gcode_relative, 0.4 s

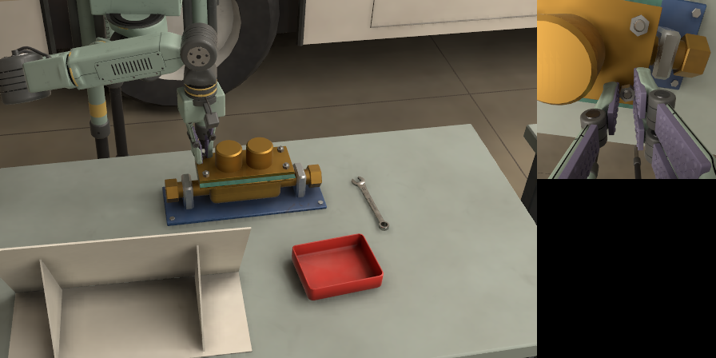R 541 161 123, -1 0 -100, 32 -95 0, 12. Base. Camera 1814 241 1130, -76 3 -65, 2 100 3

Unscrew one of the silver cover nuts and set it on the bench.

G91 G1 X0.0 Y-0.2 Z0.2 A0.0 B-0.2 C46.5 S8.0
